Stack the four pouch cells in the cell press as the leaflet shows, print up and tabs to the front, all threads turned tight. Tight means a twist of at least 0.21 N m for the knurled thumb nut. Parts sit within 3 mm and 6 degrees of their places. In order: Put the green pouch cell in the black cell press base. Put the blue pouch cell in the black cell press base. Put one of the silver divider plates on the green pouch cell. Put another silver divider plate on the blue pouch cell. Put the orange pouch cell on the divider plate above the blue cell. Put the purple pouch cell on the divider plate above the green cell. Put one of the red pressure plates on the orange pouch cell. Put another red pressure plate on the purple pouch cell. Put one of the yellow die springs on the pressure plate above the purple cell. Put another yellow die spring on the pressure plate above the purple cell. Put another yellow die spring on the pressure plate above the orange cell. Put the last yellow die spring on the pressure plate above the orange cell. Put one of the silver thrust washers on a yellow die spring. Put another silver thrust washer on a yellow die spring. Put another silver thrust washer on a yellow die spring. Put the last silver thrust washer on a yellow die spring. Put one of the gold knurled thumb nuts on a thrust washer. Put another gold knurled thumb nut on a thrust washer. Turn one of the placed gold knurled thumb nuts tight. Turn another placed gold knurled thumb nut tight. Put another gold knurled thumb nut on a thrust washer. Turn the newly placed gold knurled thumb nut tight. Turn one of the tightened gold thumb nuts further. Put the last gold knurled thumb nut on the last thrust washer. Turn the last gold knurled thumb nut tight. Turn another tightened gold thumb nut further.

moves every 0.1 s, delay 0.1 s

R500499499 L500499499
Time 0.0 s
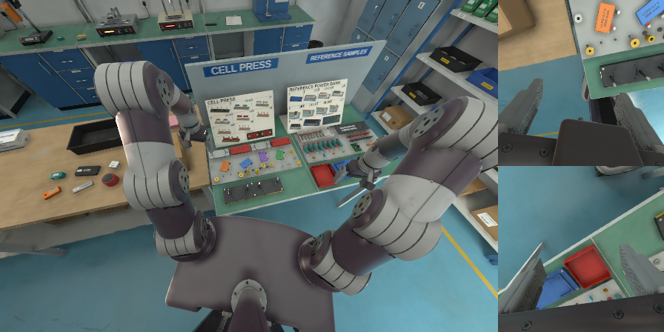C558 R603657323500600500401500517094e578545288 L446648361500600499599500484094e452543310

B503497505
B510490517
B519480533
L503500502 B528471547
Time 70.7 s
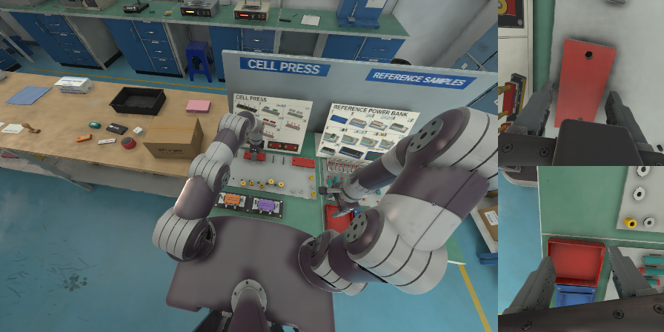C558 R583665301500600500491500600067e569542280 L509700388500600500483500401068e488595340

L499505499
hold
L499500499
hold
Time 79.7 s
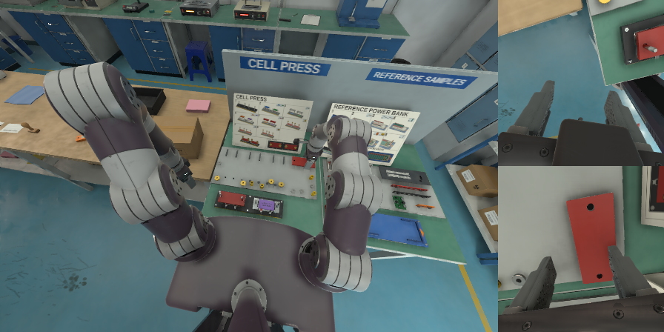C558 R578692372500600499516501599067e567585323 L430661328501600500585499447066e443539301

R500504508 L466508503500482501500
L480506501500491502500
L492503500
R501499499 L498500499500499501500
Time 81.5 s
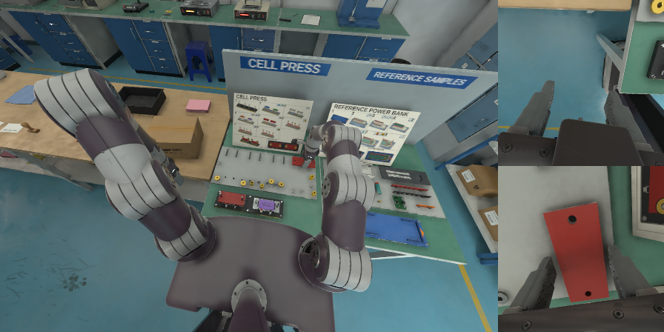C558 R577699376500600500517500599067e567594326 L417665330500600500595500468066e434543304

hold
hold
R501499499501500500484
R501499499
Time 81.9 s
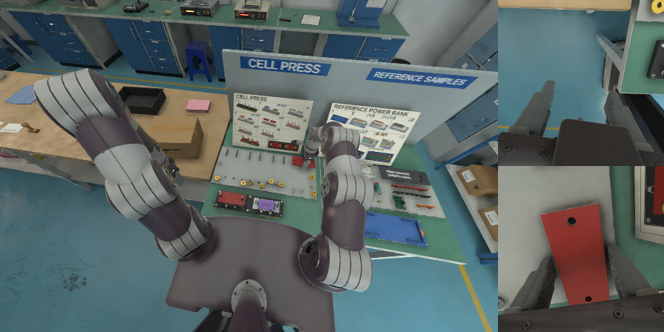C558 R577701376500600500517500599067e567595327 L417665330500600500595500468066e434543304

hold
R500499499500500500493
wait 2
R500489499500500500504
R499478498
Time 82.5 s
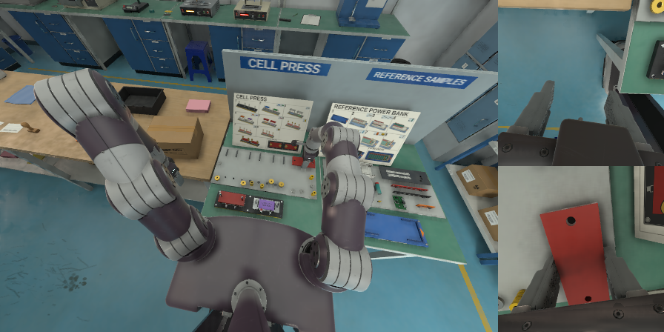C558 R577701376500600500517499599055e567595326 L417665330500600500595500468066e434543304

R492467492
R483461484 L500499498
R470467472
R459478463
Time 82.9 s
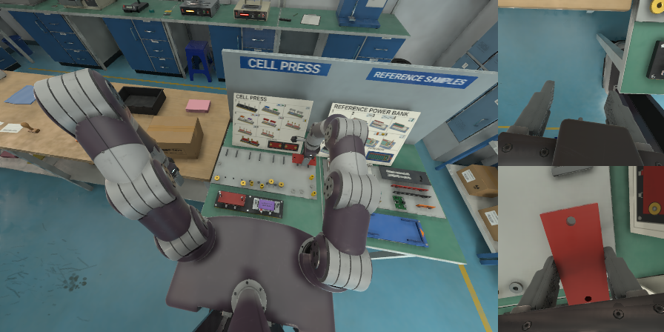C558 R574688373500600501517499599055e564582323 L417665330500600500595500468066e433543304

R454485458
R453488457
R452490456
R452490456
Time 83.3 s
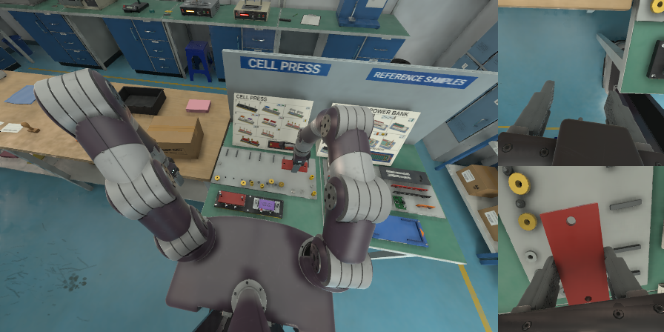C558 R555681356501600501517499598055e554567315 L417665330500600500595500468066e434543304

R452491456
R452492456
R455496458
R459499462
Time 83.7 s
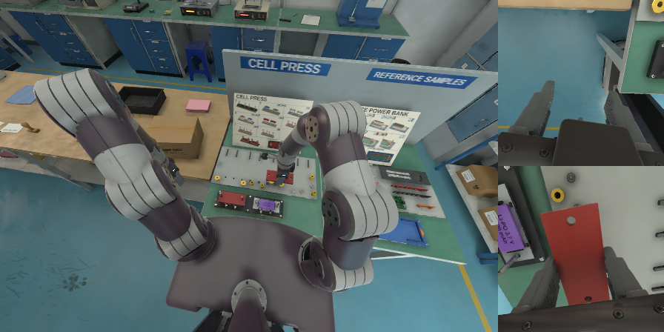C558 R534677338501600501517499598055e540558306 L417665330500600500595500468066e434544304

R469502470
R479502479
R489501489
hold
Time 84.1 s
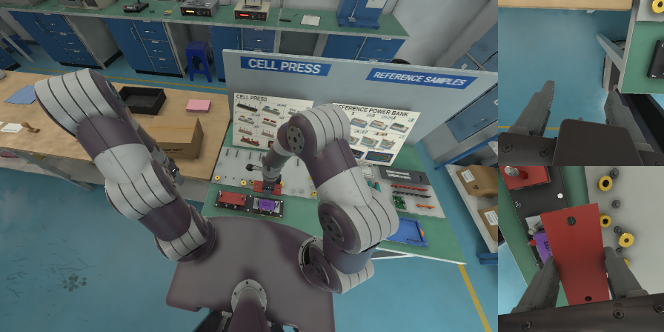C558 R521678326501600501517499598056e531556300 L418665330500600500595500468066e434544304

hold
hold
R502500490
R503501481
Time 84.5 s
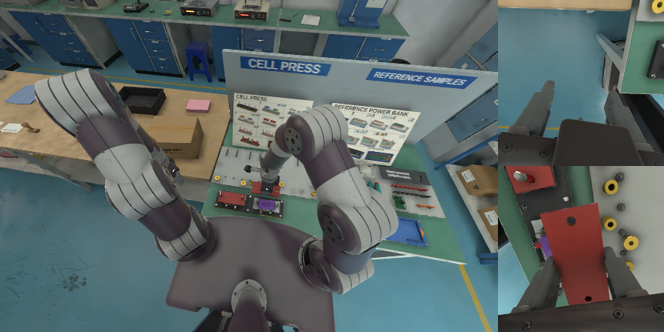C558 R519678325501600500517500598056e530557300 L418665330500600500595500468066e434544304

R504502477
R504503476499500500500
R503504481
R503504487
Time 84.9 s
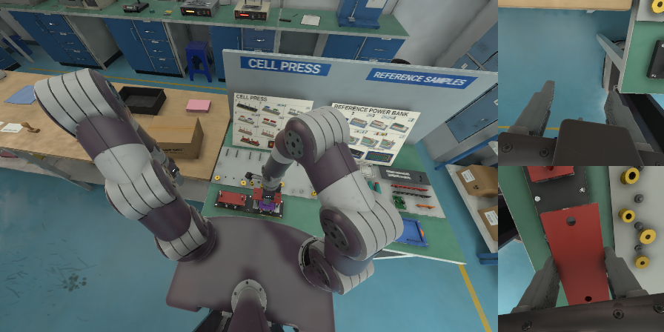C558 R521680316501600500517500598056e529556297 L418665330500600500595500468066e434544304

R502503493
R501502496
R501501498
hold
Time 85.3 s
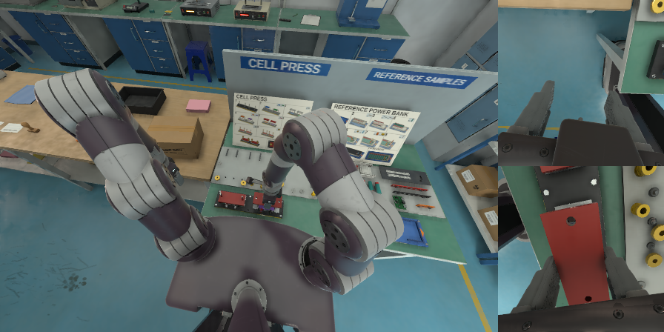C558 R521682313501600499517500598056e529557297 L418665330500600500595500468066e434544304

hold
hold
R501501498
R501503498
R501504499
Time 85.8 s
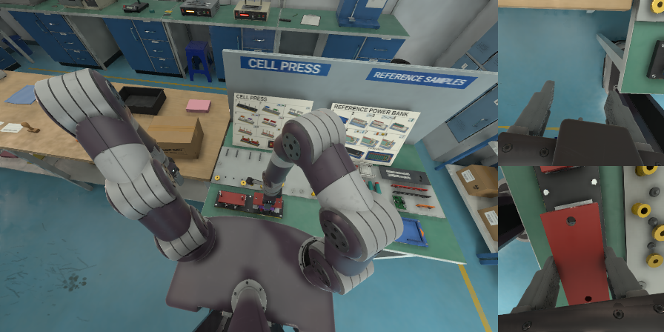C558 R521682312501600499517500598056e529557298 L418665330500600500595500468066e434544304

R501505499
R501505499
R500504499
R500504499
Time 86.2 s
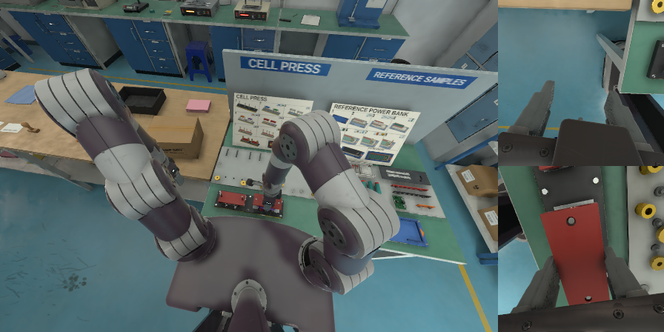C558 R521685312501600499517501598056e528559299 L418665330500600500595500468066e434544304

R501504499
R501504499
R501504499
R501504499
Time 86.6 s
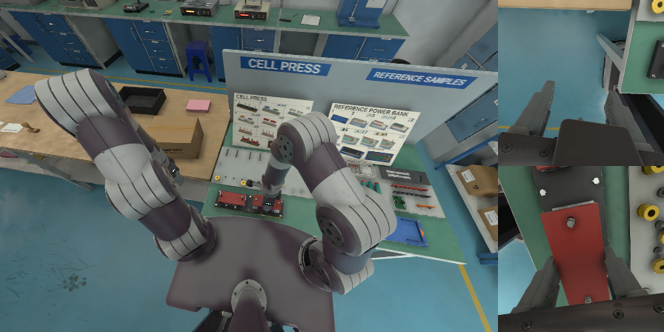C558 R521687312501600499517501598056e527561301 L418665330500600500595500468066e434544304

R501504499
R501504499
R501505498
R501505498
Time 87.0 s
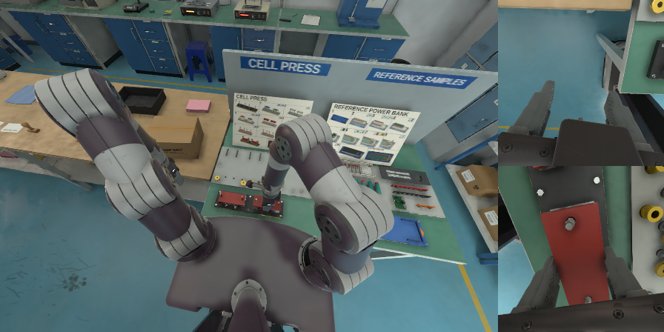C558 R521689313501600499517500598056e527563302 L418665330500600500595500468066e434544304

R501504499
R501504499e501505500 Le500500501
R501504499e501505499 Le500500502
R500504499e501505499 Le499500502
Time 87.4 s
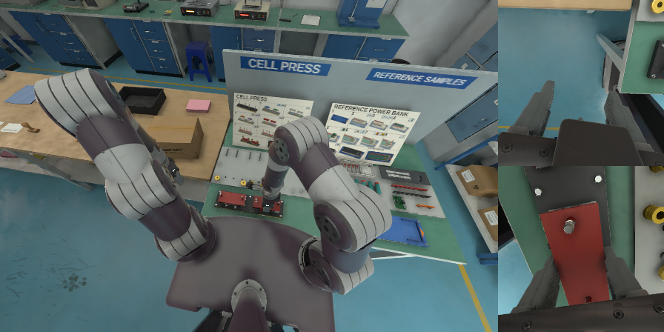C558 R521692312501600499517500598056e526566302 L418665330500600500595500468066e434544304

R500504499e500505500
R501504499e501505499 Le500500501
R501503499e501505500
R501501499e501503500
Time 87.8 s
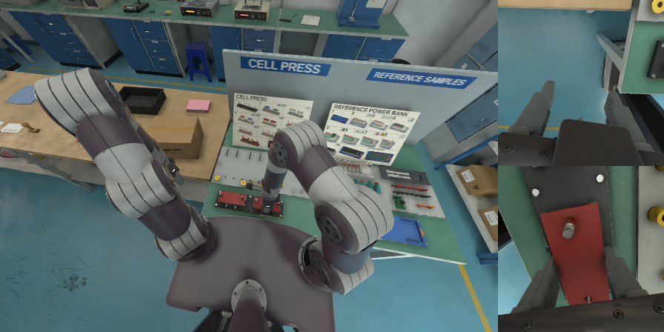C558 R521695312501600499517500598056e526569302 L418665330500600500595500468066e434544305

Re501501499 Le500501500
hold
hold
R501501499500500500512
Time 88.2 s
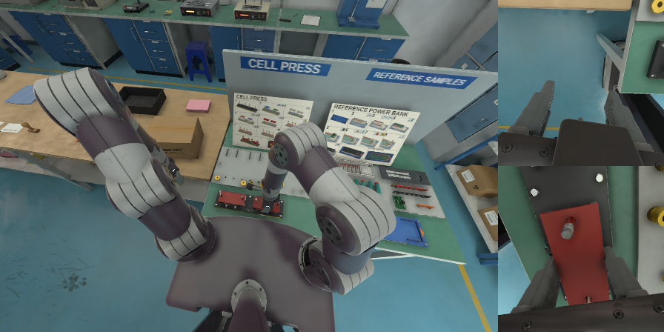C558 R521695313501600500517500598056e527569302 L418665330500600500595500468066e434543305

hold
hold
hold
hold
hold
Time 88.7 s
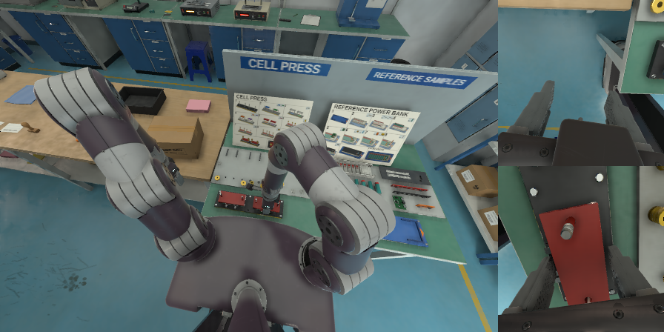C558 R521695312501600500517500598068e526569302 L418665330500600500595500468066e434543305

R501488499
R501476499
R501466498
R503460499500500500463
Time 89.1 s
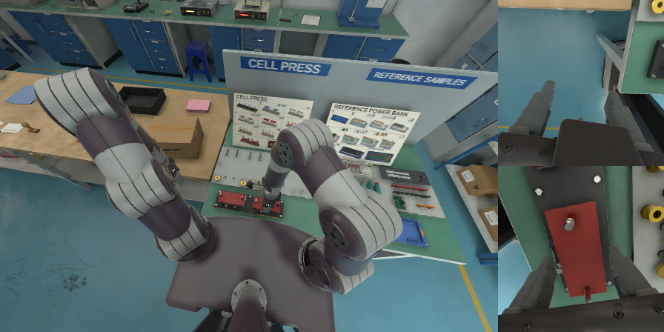C558 R521689312501600500517500598068e528565300 L418665330500600500595500468066e434543305

R518467503499501500500
R536479508499503500500
R551490513500506500500
R559499514500509499500
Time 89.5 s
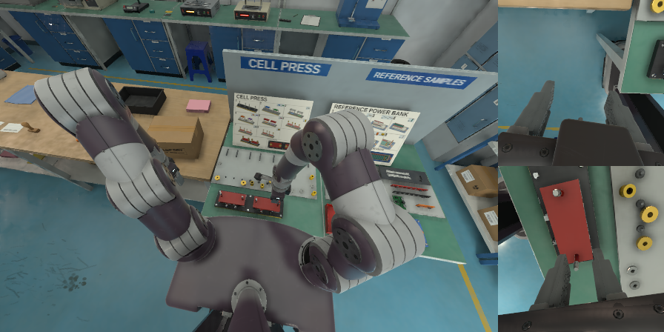C558 R532676315500600500520500598031e537554294 L418665330500600500595500468066e434543305

R561506514500511499500
R561510514500512499500
R559517514500511498500
R557522513500511498500
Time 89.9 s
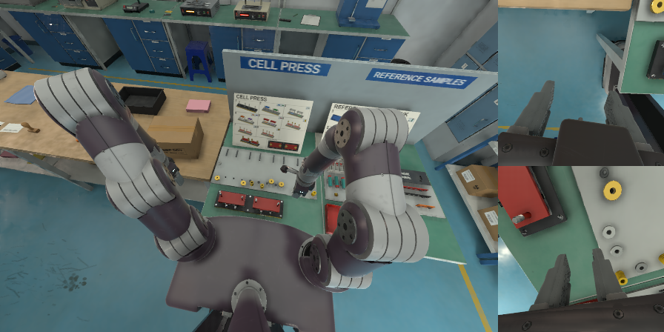C558 R557680322499600499536501593031e554556299 L417665330500600500595500468066e434543305

R554524512501510499500
R548523510501508499500
R537518507501505498500
R525512504501503498500
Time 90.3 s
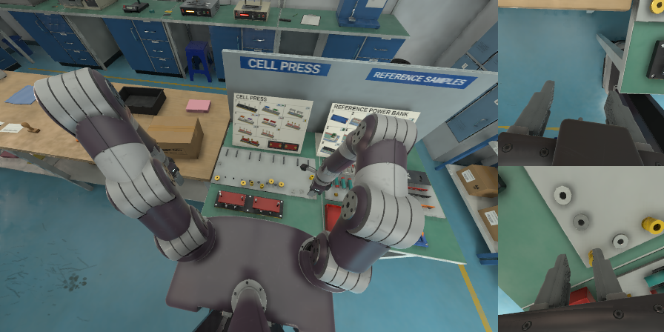C558 R577690327499600500548501588031e569566305 L417665330500600500595500468066e433543305

R513506502
hold
R501499499
hold
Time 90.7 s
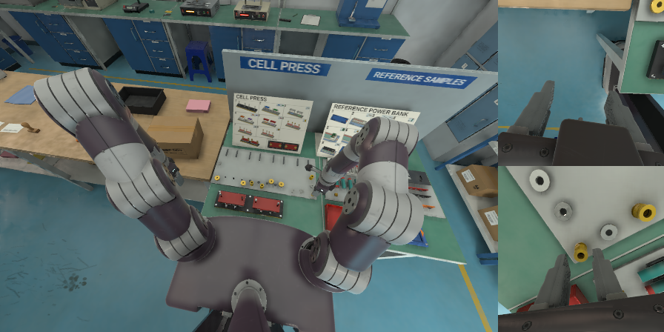C558 R582692328500600500549500587031e574569306 L417665330500600500595500468066e433543305

R501500499
R500505499
R500510499
R500512499
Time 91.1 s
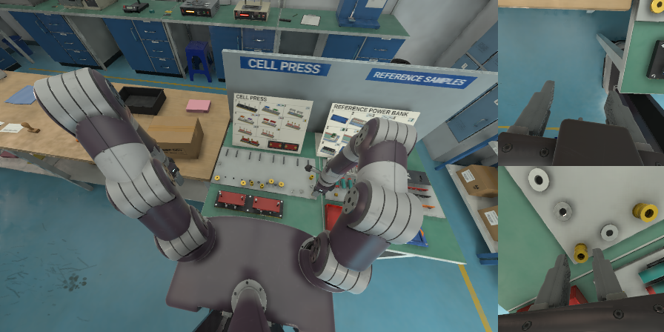C558 R582694328500600500549500587031e574570307 L417665330500600500595500468066e433543305

R500511500500500500500
R500508499
R500504499
hold
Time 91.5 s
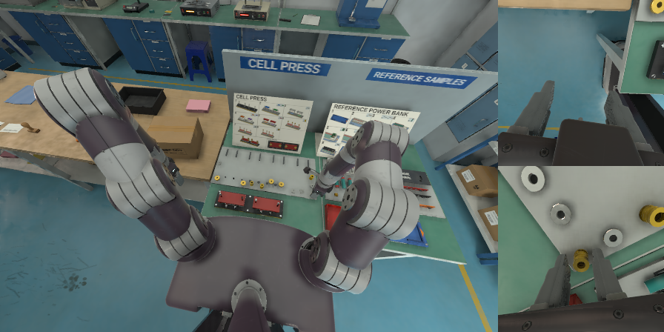C558 R582699328500600500549500587031e575574309 L417665330500600500595500468066e433543305

R500500499
R500500499500500500484
hold
hold
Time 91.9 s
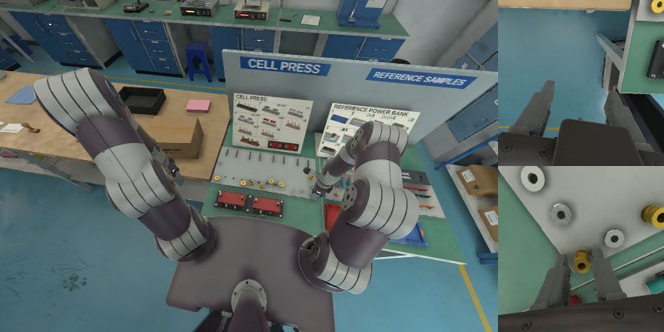C558 R582699328500600500549500587018e575575309 L417665330500600500595500468066e433543305

hold
hold
R500499499500500500495
hold
hold
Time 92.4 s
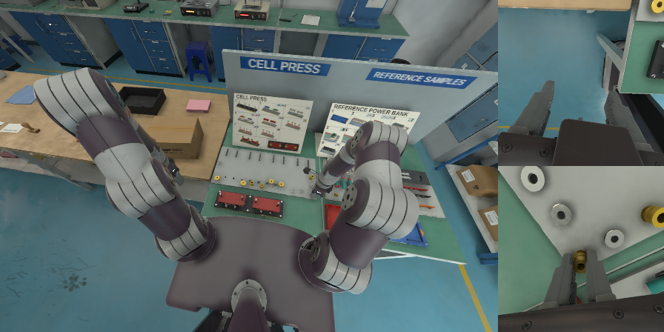C558 R582699328500600500549500587017e575575309 L417665330500600500595500468066e433543305

R501494500
R501489500
R500484499
R498478498
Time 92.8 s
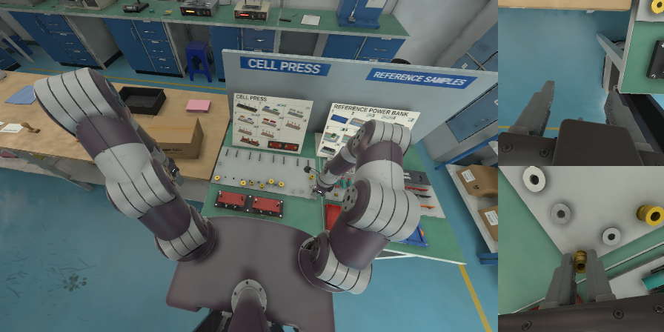C558 R582696328500600500549500587017e574573308 L417665330500600500595500468066e433543305

R491469495
R481462490
R465465484
R451473478
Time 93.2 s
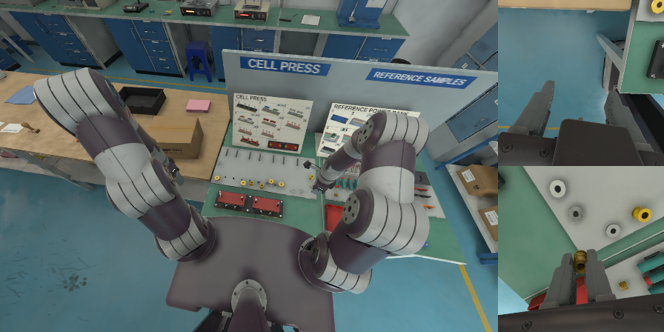C558 R576682326501600501549499587017e569562302 L417665330500600500595500468066e433543305

R443482475
R442490474
R444497474
R449502476
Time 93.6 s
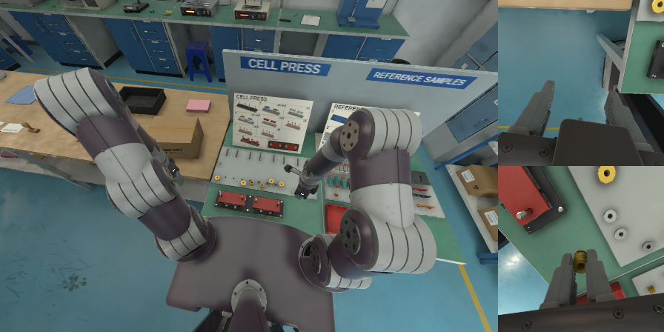C558 R553675316502600500549499587017e554552294 L418665330500600500595500468066e434543305

R460503481500500502500
R473502486
R486501492
hold
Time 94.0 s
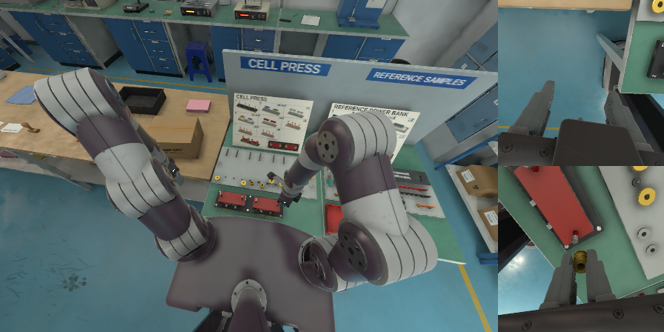C558 R538676309501600500549499587017e542552291 L418665330500600500595500468066e434543305

hold
hold
R499500499
R497501500
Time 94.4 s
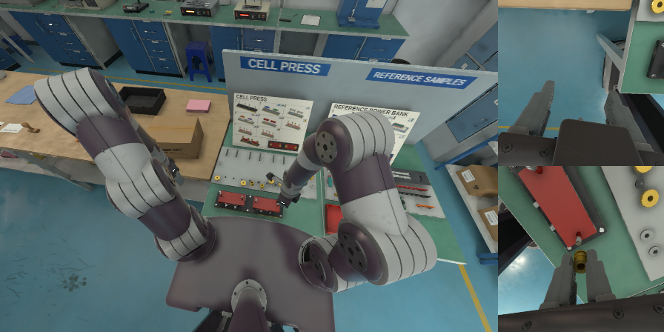C558 R537676309500600500549500587017e541552291 L417665330500600500595500468066e434543305

R496501501
R496502502500501501500
R497502502
R497502501
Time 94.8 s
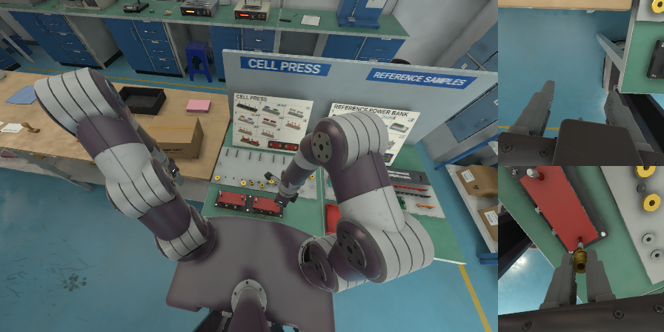C558 R535677309500600500550500587017e540552292 L418665330500600500595500468066e434543305

R497502501
R498502500
R499503500
R500504500
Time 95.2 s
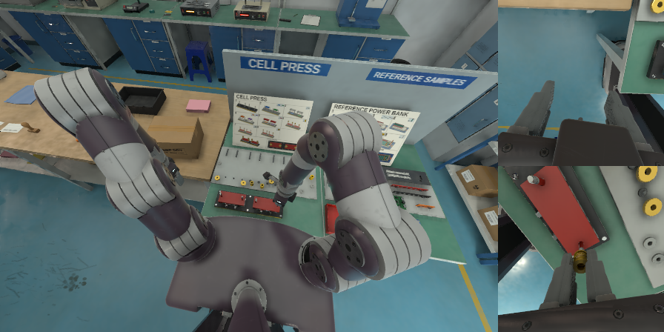C558 R534678310500600500550500587017e539554293 L418665330500600500595500468066e434543305

R501505499
R501505499
R501505499
R501505498
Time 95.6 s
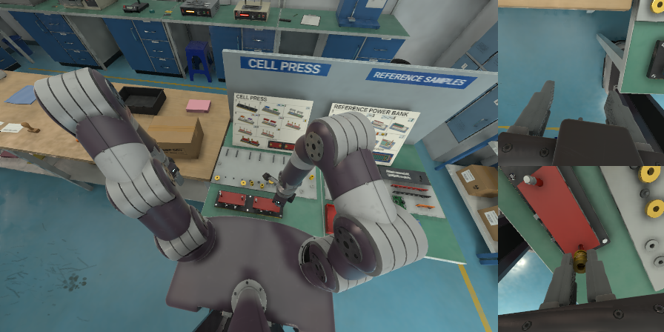C558 R534681310500600500550500587017e539555295 L417665330500600500595500468066e434543305

R501504499
R501504499
R501505499
R500505499
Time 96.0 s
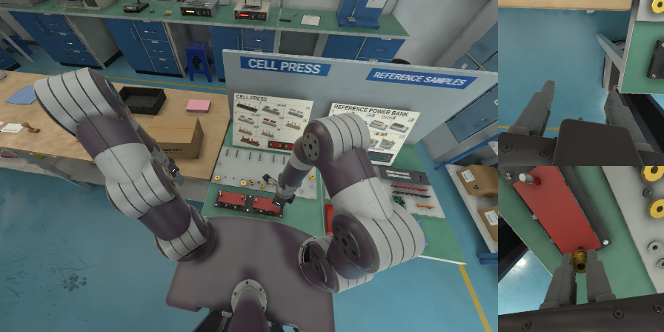C558 R534683310500600500550500587017e538557296 L417665330500600500595500468066e434543305

R500504499
R501504499
R501505499
R501505499
